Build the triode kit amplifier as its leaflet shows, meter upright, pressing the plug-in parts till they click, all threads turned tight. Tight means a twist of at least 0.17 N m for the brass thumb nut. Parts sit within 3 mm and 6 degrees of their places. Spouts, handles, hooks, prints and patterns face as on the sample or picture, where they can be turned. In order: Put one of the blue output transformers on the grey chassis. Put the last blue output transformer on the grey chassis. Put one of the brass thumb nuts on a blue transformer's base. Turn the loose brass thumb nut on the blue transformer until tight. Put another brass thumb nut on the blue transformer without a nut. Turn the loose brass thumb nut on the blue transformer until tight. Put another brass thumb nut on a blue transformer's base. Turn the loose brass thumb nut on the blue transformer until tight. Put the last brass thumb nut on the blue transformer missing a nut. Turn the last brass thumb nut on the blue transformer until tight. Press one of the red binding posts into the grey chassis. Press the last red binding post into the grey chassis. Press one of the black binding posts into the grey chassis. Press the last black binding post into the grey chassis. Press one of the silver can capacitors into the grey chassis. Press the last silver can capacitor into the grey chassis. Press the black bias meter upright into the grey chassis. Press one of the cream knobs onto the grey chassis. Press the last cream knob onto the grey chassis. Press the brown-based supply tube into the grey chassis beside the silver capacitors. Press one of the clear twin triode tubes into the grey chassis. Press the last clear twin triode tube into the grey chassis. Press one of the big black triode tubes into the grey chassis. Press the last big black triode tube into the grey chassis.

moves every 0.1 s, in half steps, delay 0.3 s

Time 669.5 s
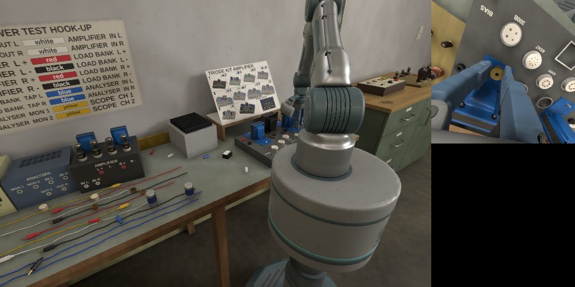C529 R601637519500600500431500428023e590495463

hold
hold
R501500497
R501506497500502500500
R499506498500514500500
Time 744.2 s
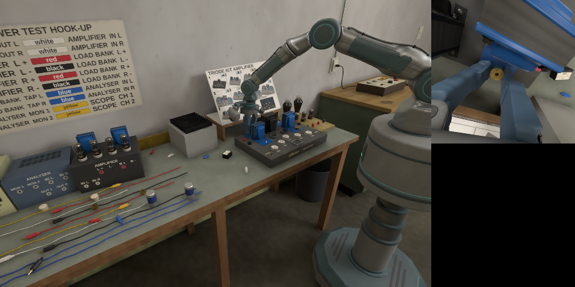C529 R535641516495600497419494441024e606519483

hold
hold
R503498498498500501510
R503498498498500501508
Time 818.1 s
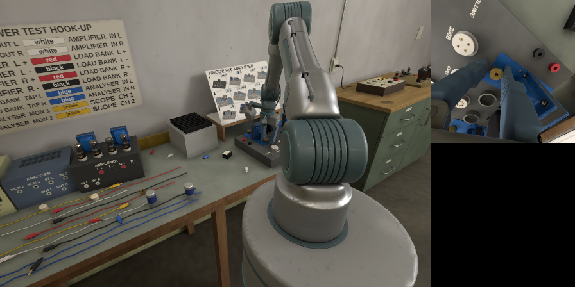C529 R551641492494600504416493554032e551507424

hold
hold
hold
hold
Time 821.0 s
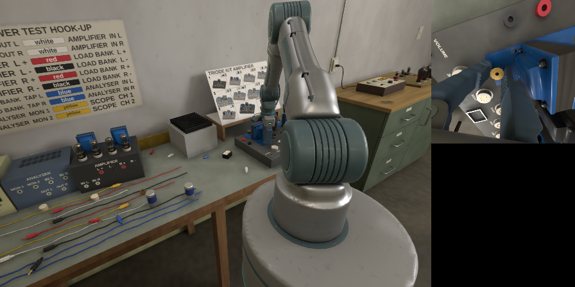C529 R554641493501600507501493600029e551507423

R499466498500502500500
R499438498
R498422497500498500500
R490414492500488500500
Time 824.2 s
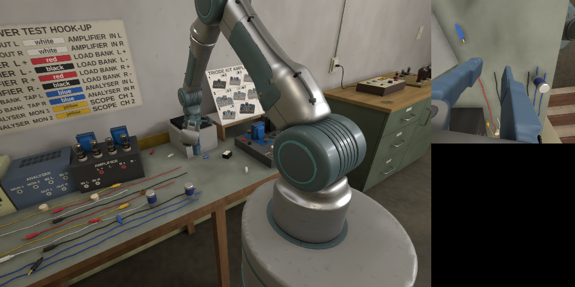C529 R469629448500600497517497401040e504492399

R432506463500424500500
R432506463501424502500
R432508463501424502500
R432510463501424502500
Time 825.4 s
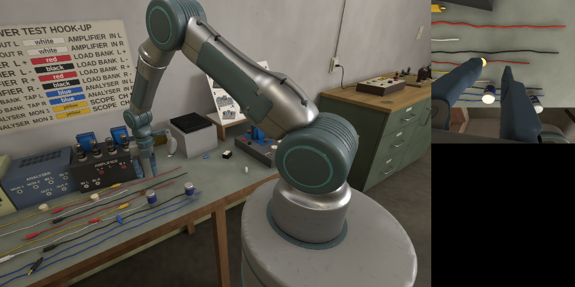C529 R425638426501600500596499529040e478504387

R498528497
R503514501
hold
hold
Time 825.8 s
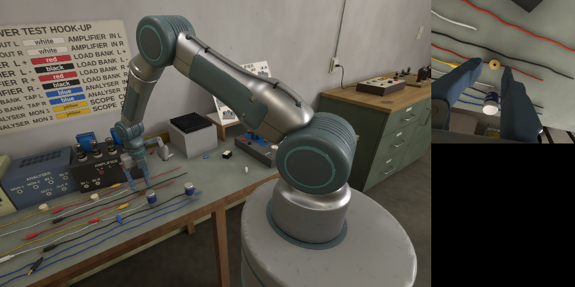C529 R418646422501600500585499553040e472512387

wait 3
R504498499
hold
R503498501
hold
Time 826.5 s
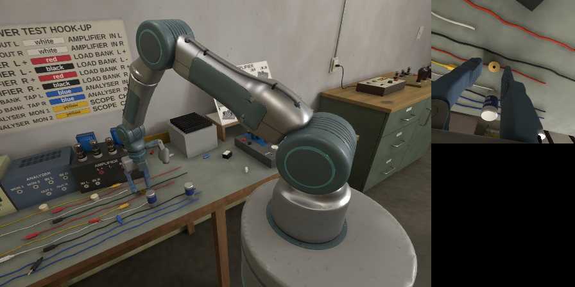C529 R418649422500600500585500553040e471513388

hold
R499500498
R498504497
R498512497500498500500
R499520498
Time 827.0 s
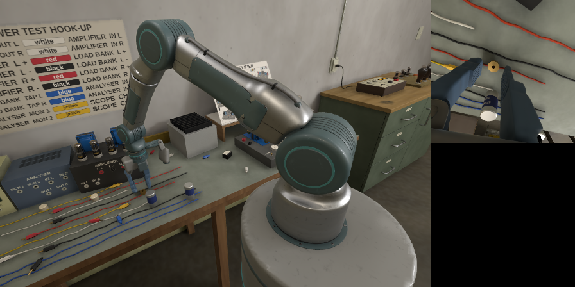C529 R418649423500600500585500553040e471513388

R499522498
R501520497
R499516496
R497510495
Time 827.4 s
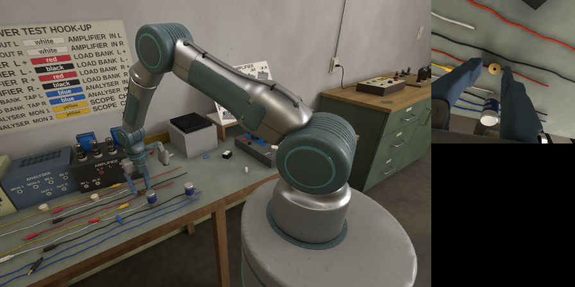C529 R418652422501600500585500553040e470515388

R496502498
hold
hold
R502498499500500500496
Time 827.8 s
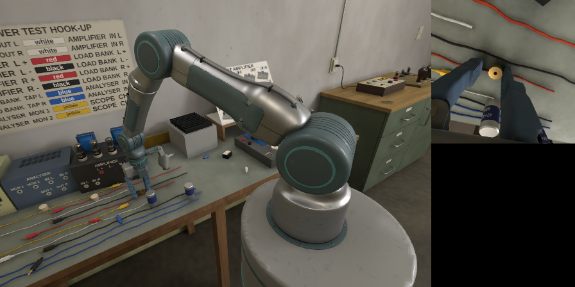C529 R417656422501600500585500553040e468518388

hold
hold
R501498497
R501498497500500500464
hold
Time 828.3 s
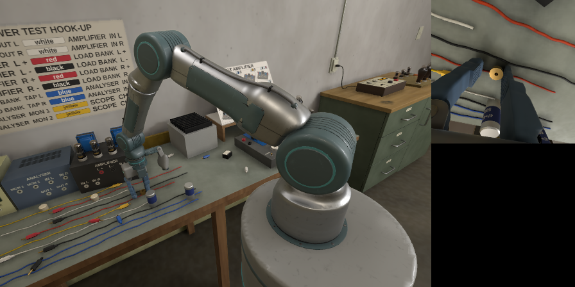C529 R417656422501600500584499553036e468518388

hold
hold
hold
hold
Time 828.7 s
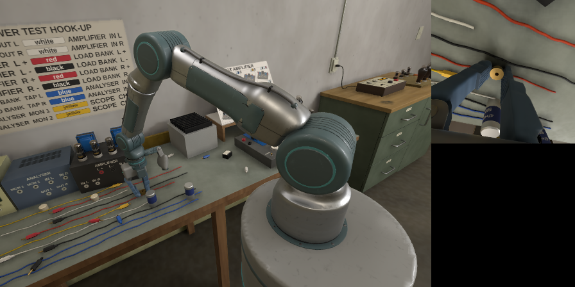C529 R416656421501600500584499553023e468519388

R503488501
R503476501
R503454501
R503438501
R506420506
R509408511
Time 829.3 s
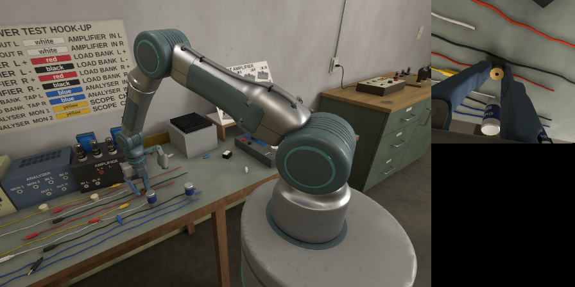C529 R417653421501600500584499554023e470515387

R514400517
R520402523500498500500
R523412528500496500500
R526422531
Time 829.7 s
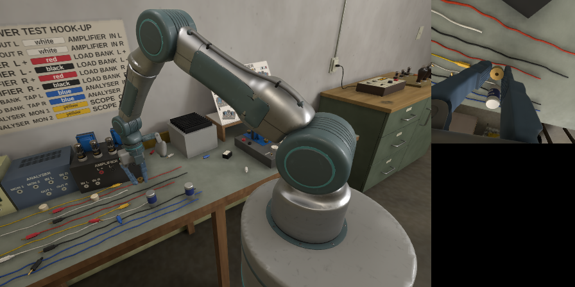C529 R417635423500600500584500554023e476503385

R524436529500498500500
R520448523
R514464514500498500500
R508476509
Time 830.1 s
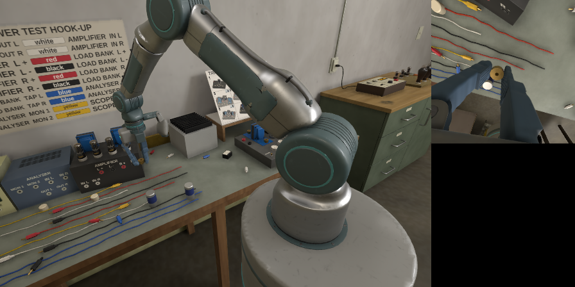C529 R422618429500600500583500555023e484495384

R505488504
hold
hold
hold
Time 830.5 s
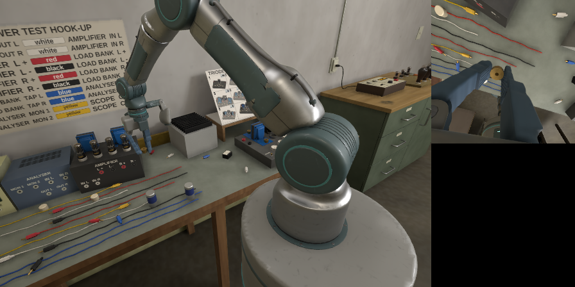C529 R424611432500600500583500556023e487492384

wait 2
B499497500
B498492500
B497486500
B495479500
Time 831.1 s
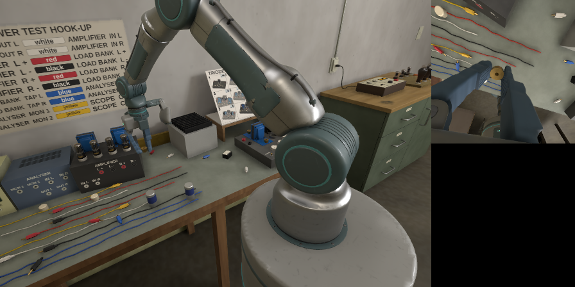C529 R425611433500600500583500556023e487492384

B494473500
B492468500
B491463500
B490458500
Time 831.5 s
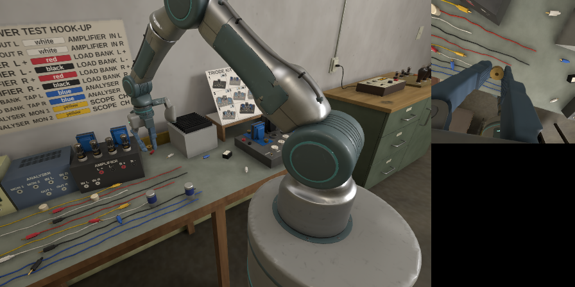C529 R430611437500600500583500556023e491492387

B489453500
B488448500
B487444500
B486441500
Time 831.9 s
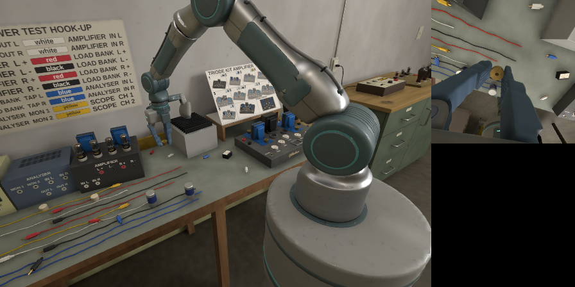C529 R444611446500600500583500556023e505492397

B485438500
B484434500
B483432500
B483430500
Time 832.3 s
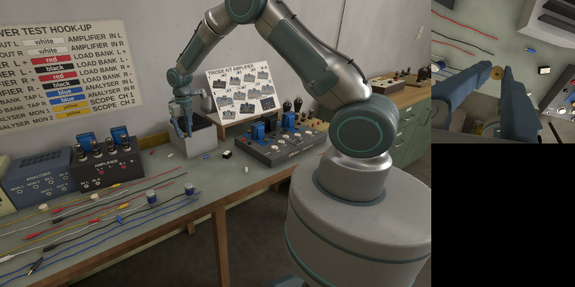C529 R465611461500600500583500556023e524492410

B483429500
B483428500
B483428499
B483428499
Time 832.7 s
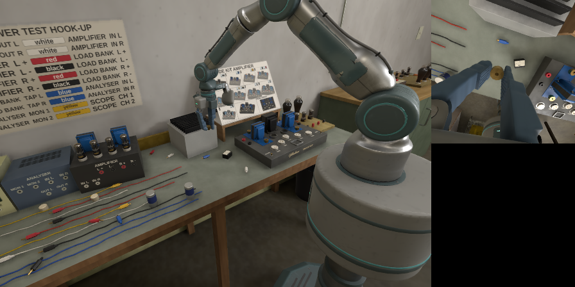C529 R490611478500600500583500556023e549492427

B483428500
B483429500
B483431500
B484433500
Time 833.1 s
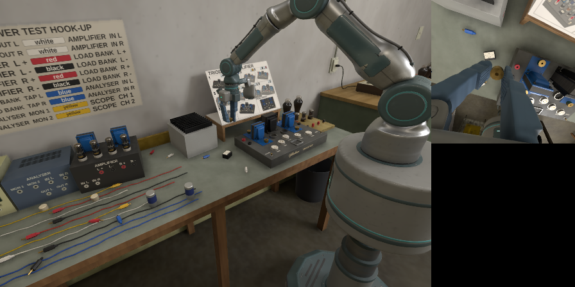C529 R520611499500600500583500556023e582492450

B485436500
B485439500
B486442500
B487446500
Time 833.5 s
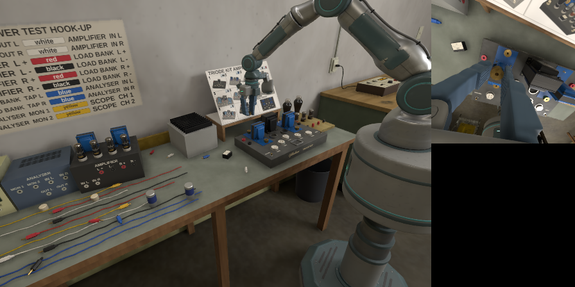C529 R541611514500600500583500556023e600492463

B488451500
B489455500
B491460500
B492465500
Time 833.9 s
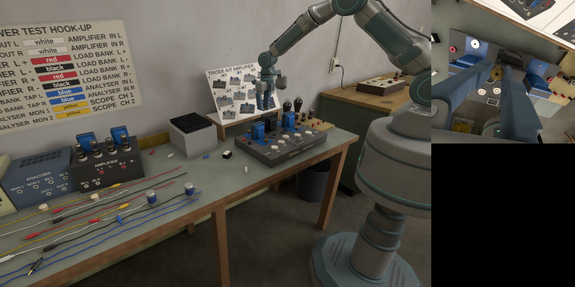C529 R562611528500600500583500556023e622492478

B493471500
B494477500
B496483500
B498488500
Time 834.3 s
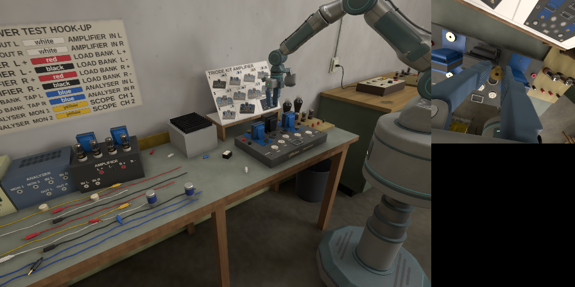C529 R576611538500600500583500556023e636492488

B499494500
hold
hold
hold
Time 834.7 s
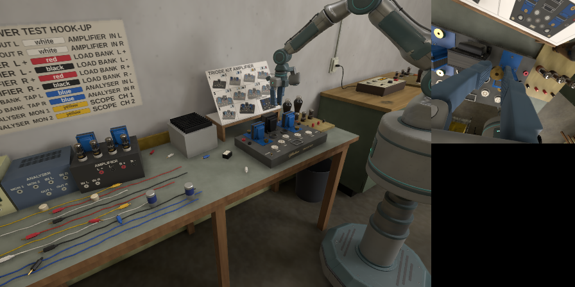C529 R582611542500600500583500556023e643492493

hold
R507504503
R511514509500498500500
R517530518
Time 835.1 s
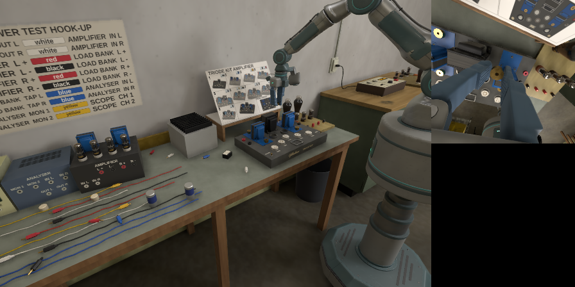C529 R581611542500600500583500556023e644492493

R522544526500496500500
R526556528
R524564525501496502500
R518560517
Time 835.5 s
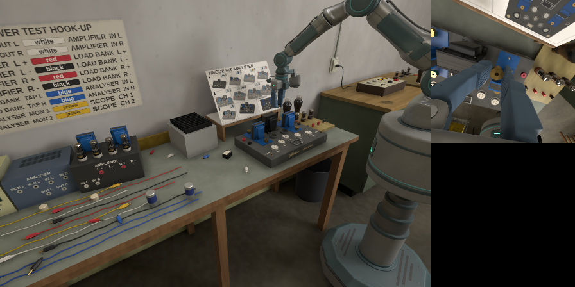C529 R584616545500600500582500557023e643494495

R510550508
R504534502
R502520499
R502508499
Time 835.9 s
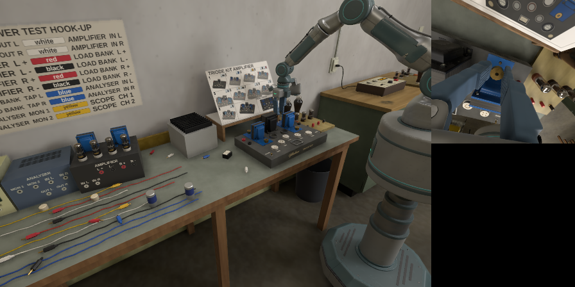C529 R588631550500600500581501559023e641502502

R502500499500498500500
hold
hold
R502504499
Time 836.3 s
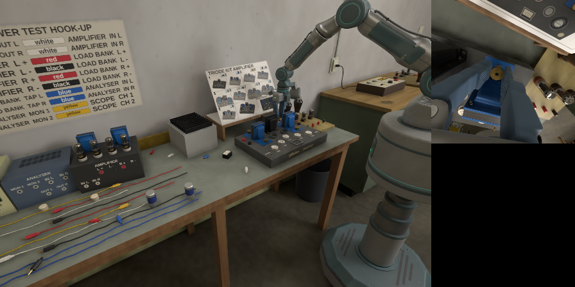C529 R588634550500600500581500559023e640504503

R503512498
R503514498
R503510498
R503506498
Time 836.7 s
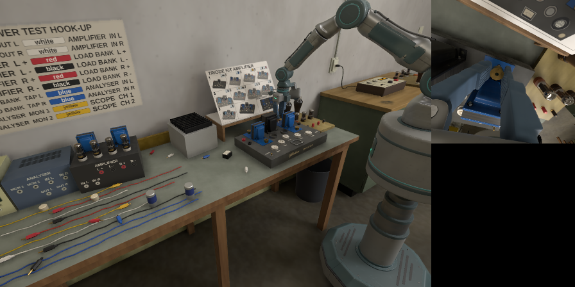C529 R588635550500600500580500560023e640504503

R502502499
hold
hold
hold
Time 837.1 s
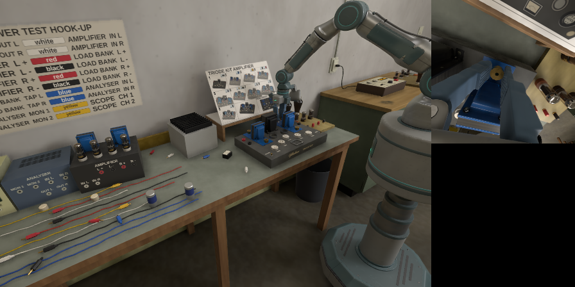C529 R588637550500600500580500560023e639506504

R502502499
R502506499500504500500
R502506499500516500500
R503502498500526500500
R504502495500532500500
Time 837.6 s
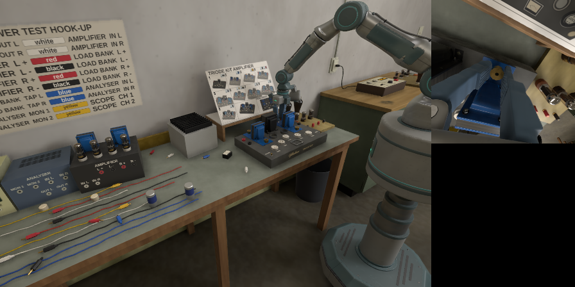C529 R588638550500600500580500559023e639506504

R504502495500530500500
R502502496500518500500
hold
hold
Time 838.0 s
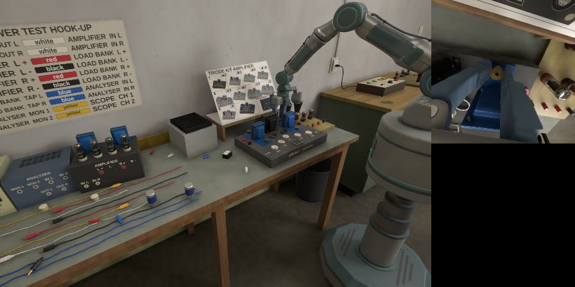C529 R589640549500600500591500542023e639507505

hold
R502498499
R502500499500504500500
R501500497501524497500
R501500494503548493500
R502500492501576490500
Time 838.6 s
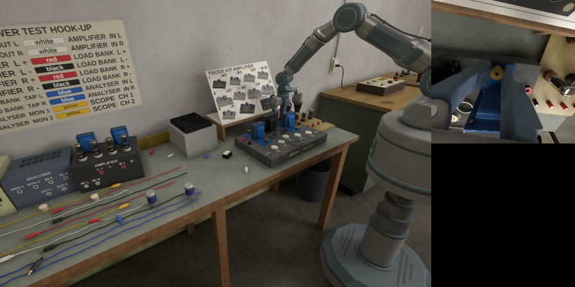C529 R589640549500600500593500538023e638507505

R501500490499596491500
R499500488498606494500
R498500489498608497500
R494500492497608499500
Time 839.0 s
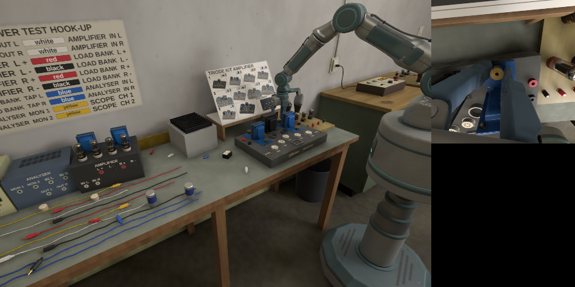C529 R589640548505600500600495496023e637508504

R493500493497608499500
R491500494497608499500
R492500496498608501500
R491500497498608501500
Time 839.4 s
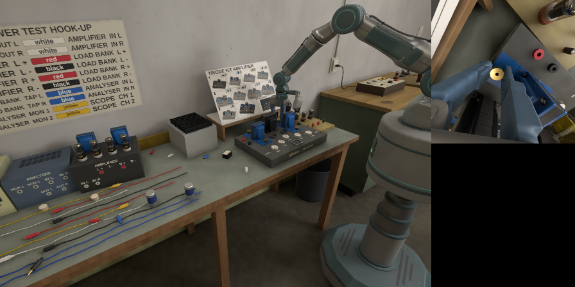C529 R588640546504600496567494426023e637509504

R490500499497608502500
R491500501497608502500
R492500503498608504500
R494500506498608504500
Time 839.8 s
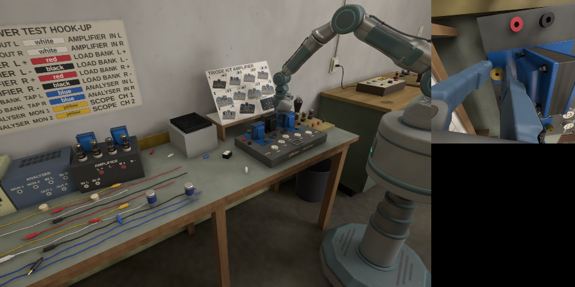C529 R586640545501600494504494400023e637509504

R494500506498604504500
R497500507498588504500
R499500506499566503500
R501500502499536503500
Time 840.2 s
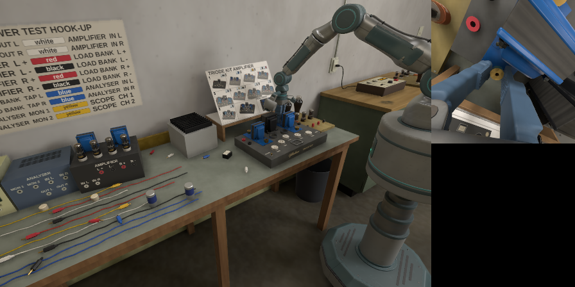C529 R583640546496600496425494434023e637508504

hold
hold
R502500499499500503510
R502500499499500503509
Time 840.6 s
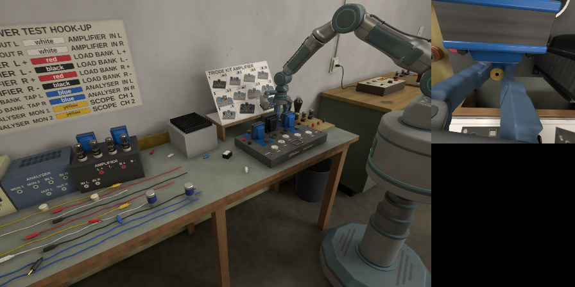C529 R583640547494600498405494468023e638508504

hold
hold
R503498498500496500500
R501498494500478500500
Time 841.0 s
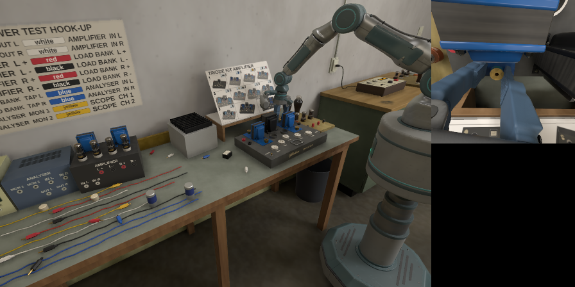C529 R583640547494600498405493469032e638508505

R501496490500454500500
R504496488500428500500
R508496490502408499500
R511498491502398499500
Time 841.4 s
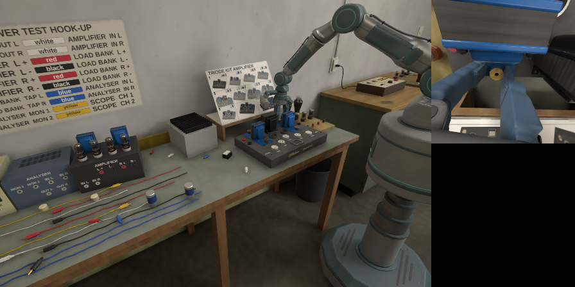C529 R583640547494600497407493463032e638508504

R512498492500398500500
R516498494499398498500
R515498497500398500500
R513498498500398500500
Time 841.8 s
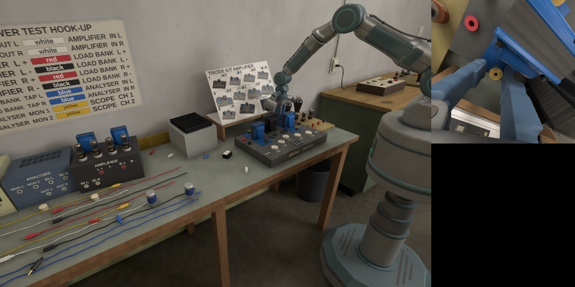C529 R584640545497600495448494415032e637508504

R517498501501396497500
R517496503502396499500
R512496507500398500500
R510498508500398500500
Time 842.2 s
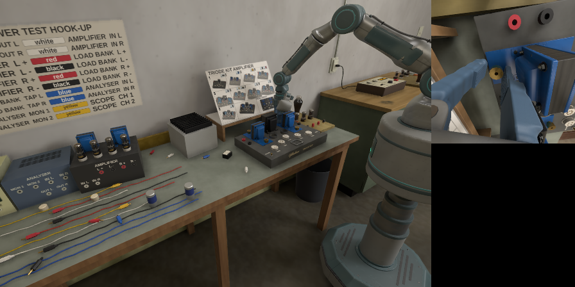C529 R586640545501600493521493402032e637509504

R508498509502398499500
R508498509502398499500
R509498513501396502500
R503496515501396502500
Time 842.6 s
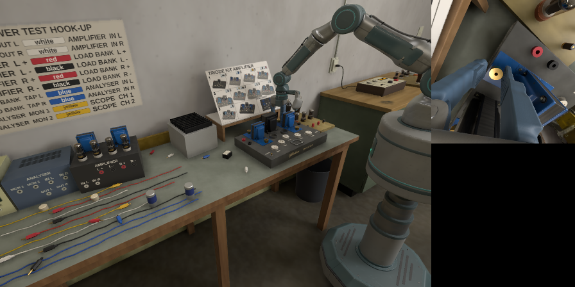C529 R589640546505600496583493444032e637509504

R498498511503400501500
R494498506503418501500
R494498502500440500480
R496496501500466500500
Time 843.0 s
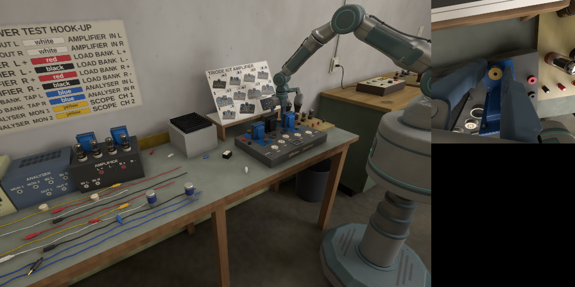C529 R590640549507600501598493517032e637509504

hold
hold
hold
hold
